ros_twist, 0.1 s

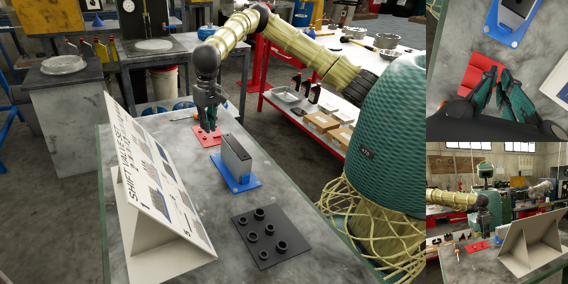R 700 -215 83, 0 3 -100, 96 29 0, 10. Camera 876 511 554, -21 -78 -59, -97 26 1

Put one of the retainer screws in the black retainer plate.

twist: {linear: {x: -0.046, y: 0.080, z: 0.076}, angular: {x: 0.02, y: 0.03, z: 2.01}}
gripper: {position: 0.007}
